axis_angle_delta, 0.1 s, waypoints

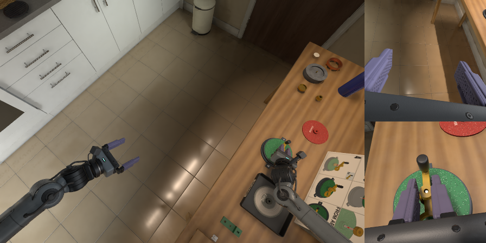R 342 -526 85, 59 -56 -58, -69 -73 0, 21. L 395 192 219, 47 -73 -50, -83 -56 4, 94. Camera 216 -7 930, 37 -5 -93, -12 -99 0

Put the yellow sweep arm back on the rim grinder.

right position: 0.0 0.0 0.0; rotation: 0.15 0.21 -0.97 0.5; gripper: 3.7
left position: 0.0 0.0 0.0; rotation: 0.00 -0.01 -1.00 0.2
